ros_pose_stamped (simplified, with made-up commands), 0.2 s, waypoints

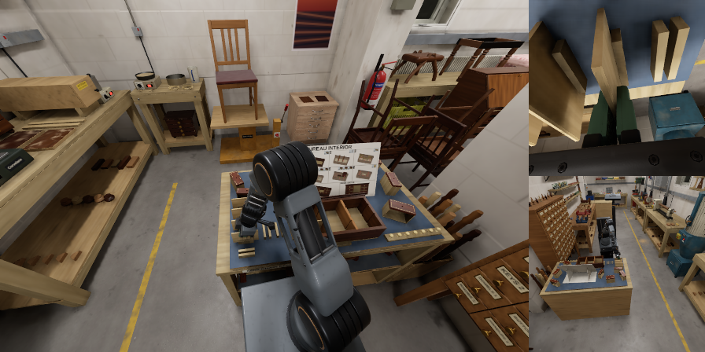R 402 169 850, 2 28 -96, -100 6 0, 5. Base. Head -11 45. Camera 20 151 1562, 70 -14 -70, -19 -98 0
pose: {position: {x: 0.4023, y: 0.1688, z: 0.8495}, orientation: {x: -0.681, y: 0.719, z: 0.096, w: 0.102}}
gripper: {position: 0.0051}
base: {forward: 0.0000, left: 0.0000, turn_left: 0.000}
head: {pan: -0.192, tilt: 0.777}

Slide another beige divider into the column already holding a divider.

pose: {position: {x: 0.4023, y: 0.1689, z: 0.8644}, orientation: {x: -0.680, y: 0.719, z: 0.096, w: 0.102}}
gripper: {position: 0.0001}
base: {forward: 0.0001, left: 0.0000, turn_left: 0.000}
